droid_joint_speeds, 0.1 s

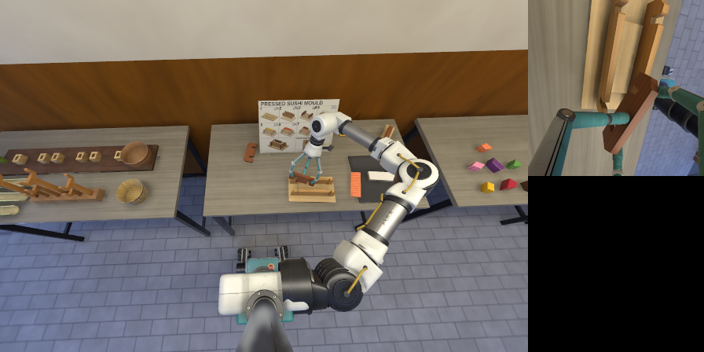R joints 112 48 -122 85 -61 85 53, 504 -229 123, -29 13 -95, -86 39 32, 77, tips 0 15 188, 50 32 200, -51 33 199. Torso joints 333. Base. Camera 82 -11 1017, 43 -2 -90, -5 -100 0

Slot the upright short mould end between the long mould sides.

[0.11, 0.39, -0.06, 0.47, -0.08, -0.46, 1.40, 0.64, 0.000, 0.000, 0.000, 0.000, 0.000, 0.000, 0.000, 0.000, 0.000, 0.000, 0.000, 0.000, 0.00]
